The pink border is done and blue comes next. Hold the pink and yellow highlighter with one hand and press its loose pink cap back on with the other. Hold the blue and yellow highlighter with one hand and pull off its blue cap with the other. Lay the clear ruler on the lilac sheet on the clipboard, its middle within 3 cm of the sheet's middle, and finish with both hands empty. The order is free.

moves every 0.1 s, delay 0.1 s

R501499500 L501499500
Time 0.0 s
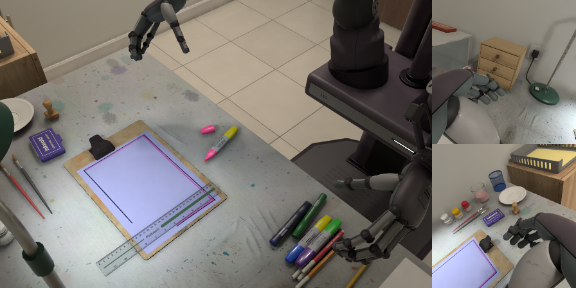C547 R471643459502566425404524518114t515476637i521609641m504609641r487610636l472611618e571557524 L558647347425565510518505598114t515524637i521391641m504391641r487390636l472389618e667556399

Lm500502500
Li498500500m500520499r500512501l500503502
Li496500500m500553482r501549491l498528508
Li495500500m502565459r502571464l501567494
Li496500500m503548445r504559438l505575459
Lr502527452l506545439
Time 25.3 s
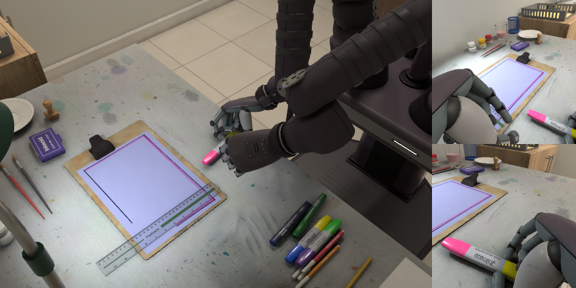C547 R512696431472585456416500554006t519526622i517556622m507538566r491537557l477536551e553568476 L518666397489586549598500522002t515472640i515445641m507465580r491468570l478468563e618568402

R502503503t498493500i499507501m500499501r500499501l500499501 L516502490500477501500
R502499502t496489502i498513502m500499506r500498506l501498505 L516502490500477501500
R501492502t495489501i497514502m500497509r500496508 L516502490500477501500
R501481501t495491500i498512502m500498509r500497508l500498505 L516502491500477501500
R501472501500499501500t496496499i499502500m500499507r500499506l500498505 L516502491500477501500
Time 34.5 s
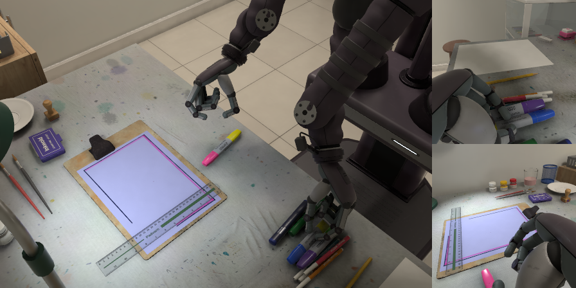C547 R504670427506579439401500489020t515516622i515568623m507535579r491532570l478532562e563558510 L556689364460582459428500570000t516463639i516439639m506465573r491467565l478467558e606571425

L498501503
hold
hold
hold
L499501502
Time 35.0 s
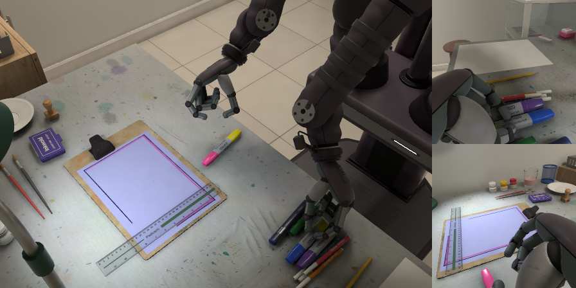C547 R504670427506579439401500489020t515516622i515568623m507535579r491532570l478532562e563558510 L556689365460582459428500570000t516461638i516439639m506465573r491467565l478467558e606571425

L498500503
hold
L497500503t500504500r500499499
L498501503t500503500i500503500l500500499
L498501503t500501499i500504499m500500499r500499498
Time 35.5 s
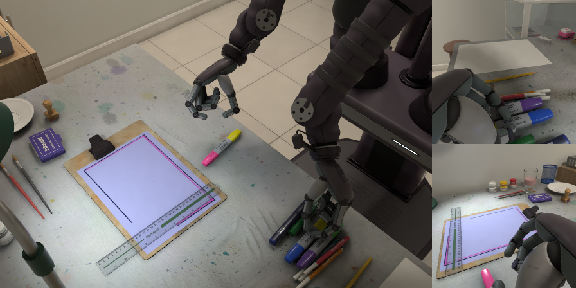C547 R504670427506579439401500489020t515516622i515568623m507535579r491532570l478532562e563558510 L555689365460582459428500570000t516463638i516440639m506465573r491466565l478467558e606571425

Lt500498499i500505499m500499498l500499498
Lt500497499i500505499m500499498r500500498
L500500501t500497499i500504499m500499498r500500498
L501499500t500492499i500504499m500500498r500499498l500500499
Lt500497501i500498501
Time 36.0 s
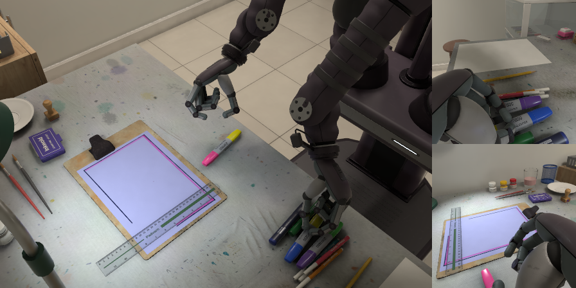C547 R504670427506579439401500489020t515516622i515568623m507535579r491532570l478532562e563558510 L554689366460582459428500570000t516461637i516445638m506464571r491466562l478466556e606571426

Lt499503501i499497501m500501501r500500501l500500501
Lt499500500i499497501m500501502r500501502
Lt500505500i500500501m500500502r500501502l500501502
Lt500511502i499499503m500500509r500502508l500502506
Li499500503m500500508r500501507
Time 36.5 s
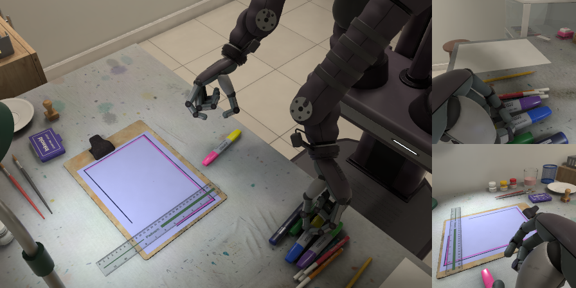C547 R504670427506579439401500489020t515516622i515568623m507535579r491532570l478532562e563558510 L554689366460582459428500570000t515462638i516445638m506464572r491466563l478467557e606571425

Li498498503r500501505
Lt500505500i499495503
L502501499i499493503
L502500498500500500500i499492502
L503500498500499500500i498492502
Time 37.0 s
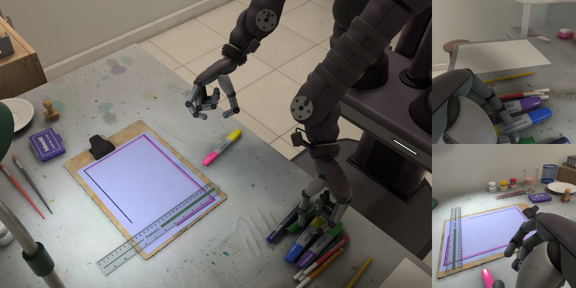C547 R504670427506579439401500489020t515516622i515568623m507535579r491532570l478532562e563558510 L555688366460582459428500570003t515474639i516446640m507465579r491468570l478468562e606571425

L502501498500497500500i499493502
L503500498500495500500i500500499
L504499498500494500500i501503498
L504499497500494500500
hold
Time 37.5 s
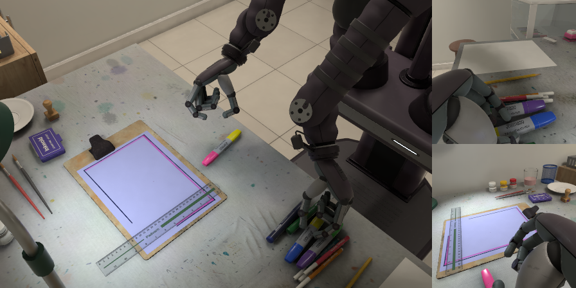C547 R504670427506579439401500489020t515516622i515568623m507535579r491532570l478532562e563558510 L556689365463582456424500565006t515474639i515441640m507465580r491468570l478468562e606572425

L501500499
L501500500500499500500
hold
hold
hold
L501500500t500502500i500499500
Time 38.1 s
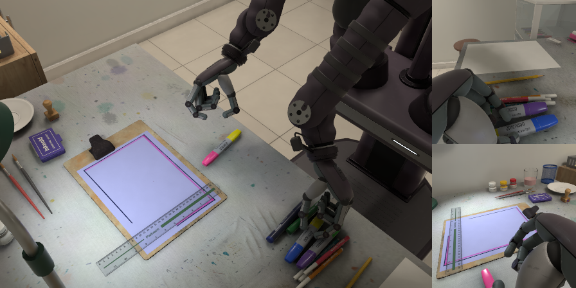C547 R504670427506579439401500489020t515516622i515568623m507535579r491532570l478532562e563558510 L556689364464582456422500563006t515474639i515441640m507465580r491468570l478468562e605572424

L502501500t500503500i500497500
L502502499
hold
L501501500
L500502501
L499503501i499498501
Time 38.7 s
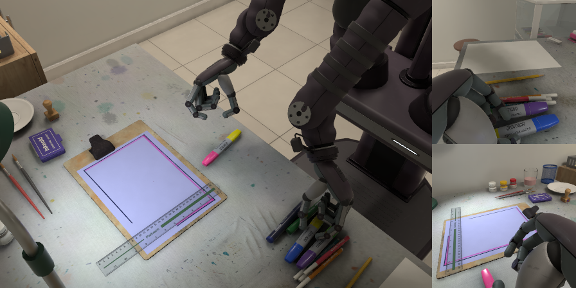C547 R504670427506579439401500489020t515516622i515568623m507535579r491532570l478532562e563558510 L556690364464582455422501563010t515477639i516440640m507465580r491468570l478468562e605572424

L499503502
L500503501
L500504500
L501504500i499496501
L501504499i499496502
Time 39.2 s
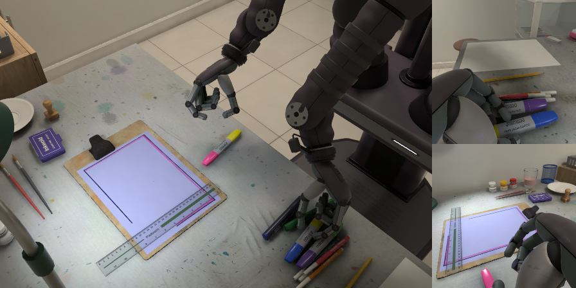C547 R504670427506579439401500489020t515516622i515568623m507535579r491532570l478532562e563558510 L555691365464582455422501563010t515477639i515440640m507465580r491468570l478468562e604573425

Li500499500
hold
L501500500t499496501i500506500
Lt499496500i500505500
Lt499496500i500505500
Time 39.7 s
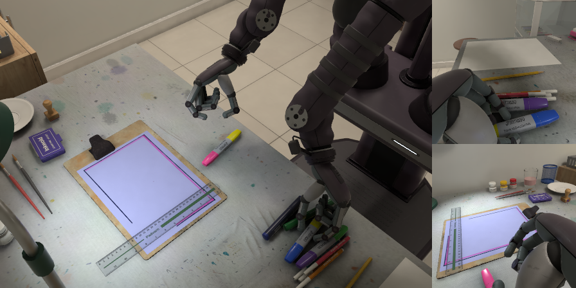C547 R504670427506579439401500489020t515516622i515568623m507535579r491532570l478532562e563558510 L556692365464582456422500563007t515475640i515441641m507465580r491468570l478468562e603574424

Lt500497499i501504498
Lt500490498i501511496m500500498r500500498l500500498
Lt501484495i502517493m500500496r500500496l500500497
Lt500489498i501510497m500500496
Lt500492498i501508497m500500496r500500496l500499497
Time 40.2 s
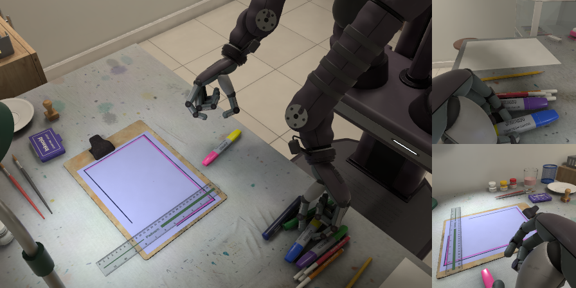C547 R504670427506579439401500489020t515516622i515568623m507535579r491532570l478532562e563558510 L555692365464582456422500563005t515474639i515443640m507465577r491468567l478468560e603574425

Lm500500496r500499496l500499497
Lm500500496l500499497
Lm500500496r500499497l500499497
Lm500500496r500499497l500499497
R501499499500499500500 L501498500
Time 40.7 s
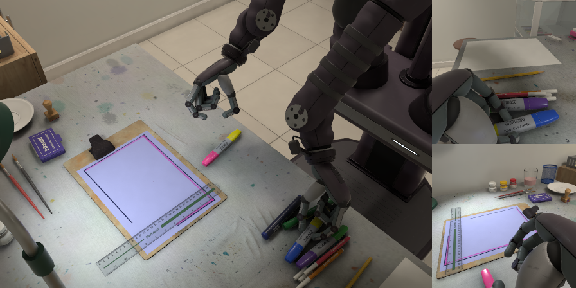C547 R504670427506579439401500489020t515516622i515568623m507535579r491532570l478532562e563558510 L556692365464582456422500563005t515474639i515443640m507465570r491466562l478467555e603574424

R502499497500498500500 L501495500m500499497r500499497l500499498
R503500493501494500500 L501488500
R505501489501490501500 L501480500
R506502485501487501500 L501475501500501501500t501492498m500499499r500498499l499499499
R507502482501485501500 L500474502500504500500
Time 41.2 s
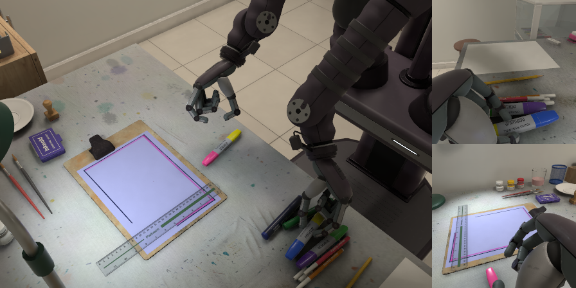C547 R506671424512580441402499479020t515516622i515568623m507535579r491532570l478532562e561559509 L555686365464582456423500563006t515474639i515443640m507463566r491465558l477465552e607570424

R508502481501484501500 L499478504500508500500
R508501481501484501500 L497485506499514500500e516488505
R508501481501484501500 L495492508499518500500e514490506
R507502481501484501500 L494495509500521500500e513491506
R507502480501484501500 L493496509500521500500
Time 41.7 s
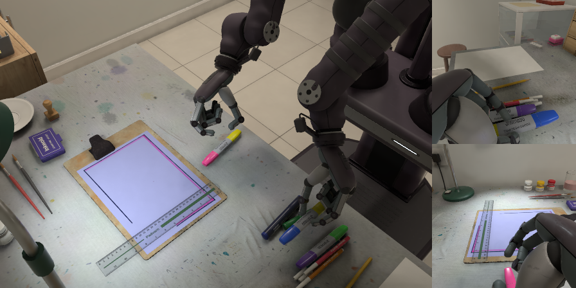C547 R509672416525581447410499455020t515516622i515568623m507535579r491532570l478532562e555562508 L553680368456582464438501578006t515474639i515443640m507463566r491463557l477465552e614565425

R507502480501483501500 L493496510500522501500
R508502480501483501500 L493497510500522501500
R507502480501484501500 L493497510500523500500
R508502480501484501500 L493497510500522500500
R508502480501484501500 L493497510500522500500
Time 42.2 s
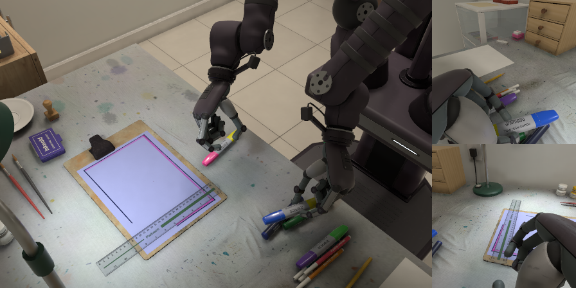C547 R513674409536582456423499436020t515516622i515568623m507535579r491532570l478532562e547567510 L549679373447582479464500593006t515474639i515443640m507463566r491463557l477465552e619562426

R508502481501484501500 L493497509500522500500
R507501480501484501500 L492496509500522501500
R507501480501484501500 L492496509500522501500
R508502480501484501500 L492496510500522500500
R508502481500484501500 L492497510500523500500
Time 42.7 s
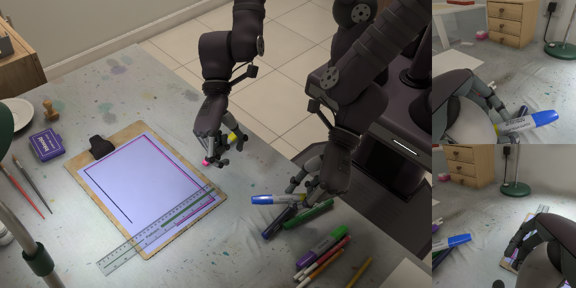C547 R516675400544584468441500419020t515516622i515568623m507535579r491532570l478532562e535578513 L545678378443582498498500600006t515474639i515443640m507463566r491463557l477465552e623560425

R508501481500484501500 L492497509500522500500
R506501484500487501500 L492497509500522501500
R505501488501490501500e484523496 L492496509500521501500
R504500493 L494497508500518501500
L495497505500513500500
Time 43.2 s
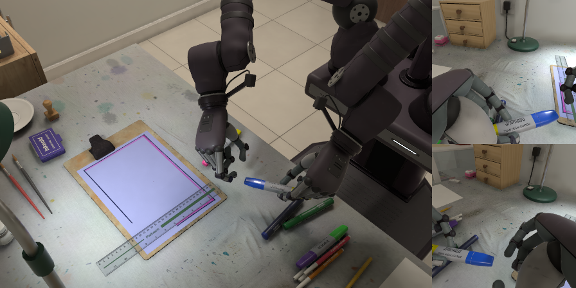C547 R519676394548585478459500409020t515516622i515568623m507535579r491532570l478532562e524591512 L541677383445582518531500595006t515474639i515443640m507463566r491463557l477465552e627559418

L498498503499508500500
hold
hold
hold
R503501499
R507502498
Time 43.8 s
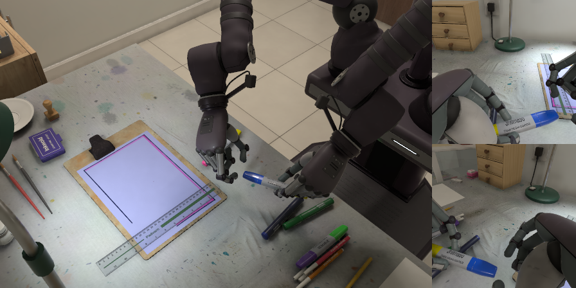C547 R519676393548585479460500409020t515516622i515568623m507535579r491532570l478532562e524592511 L540677384447582522540501592006t515474639i515443640m507463566r491463557l477465552e629559413

R514505495499500500500
R519507493499500499500
R521509492
R518510493
R513508495
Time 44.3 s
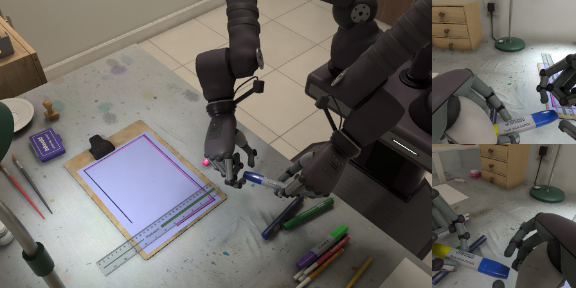C547 R524679391549584478460500408020t515516622i515568623m507535579r491532570l478532562e524591508 L540677384447582522540501592006t515474639i515443640m507463566r491463557l477465552e629559413

R507505497 Lt501491498i501507498
R503502499
hold
hold
Rt501504500i501495500
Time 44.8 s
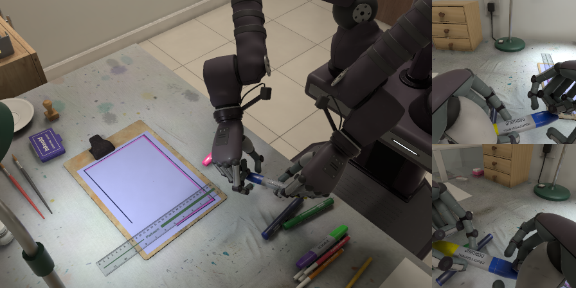C547 R528681390549584478460500409020t515516622i515568623m507535579r491532570l478532562e525589505 L540677384447582522540501592006t516474639i515442641m507463566r491463557l477465552e629559414

hold
Ri501495500
Ri500495500
Ri500495500
Rt500503500i500495500
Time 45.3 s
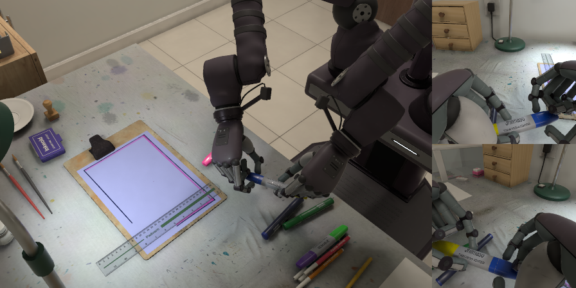C547 R528681390549584478460500409012t516521622i516560623m507535579r491532570l478532562e525589505 L540677384447582522540501592006t516474639i515442641m507463566r491463557l477465552e629559413

Rt501504500i501495500m500500501
Rt501504500i501495500
Rt500499500i500499500
Rt500509497i502490494m500501498r500500498l500500499
Rt501520492i504481487m500500496r500500496l500500497
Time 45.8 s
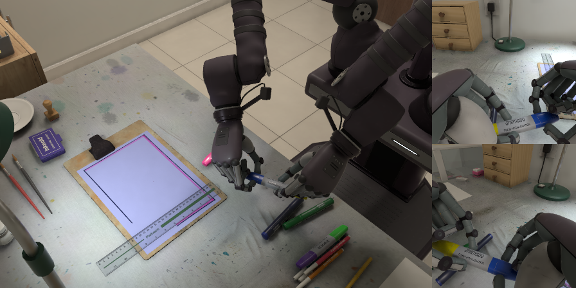C547 R527681390549584478460500409008t516523622i516557624m507535580r491532570l478532562e525589505 L540677384447582522540501592006t515474639i515442641m507463566r491463557l477465552e629559413

Rt503528489i506475482m500500496
Rt503525489m500500496r500501496l500500497
Rt503527489i506473482m500500496r500501496l500501497
Rm500500496l500501497
Ri506473481m500500496r500501497l500501497
